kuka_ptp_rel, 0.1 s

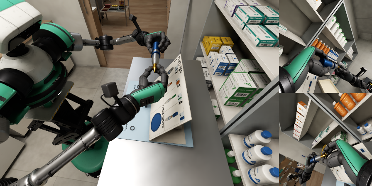R joints 83 55 -62 99 123 -22 55, 588 -66 431, -2 100 1, 100 2 -2, 6, tips 15 37 124, 24 60 126, 6 55 125, -10 42 56, -22 42 51. L joints 62 43 -39 97 122 -21 20, 590 55 432, 1 -100 -1, -92 0 -40, 20, tips 15 -28 125, 23 -64 125, 7 -64 125, -10 -43 56, -22 -42 51. Torso joints 256. Base. Camera 591 -394 704, -11 63 -77, 99 13 -3

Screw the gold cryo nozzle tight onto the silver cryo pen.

R: PTP_REL {A1 4.31, A2 -0.05, A3 -2.96, A4 -0.54, A5 -0.41, A6 -5.46, A7 10.03}
R: GRIP(0.0)
L: PTP_REL {A1 -2.65, A2 -5.51, A3 5.50, A4 -2.50, A5 3.25, A6 -5.76, A7 -14.46}
L: GRIP(5.0)
SET_torso({t1 1.2})
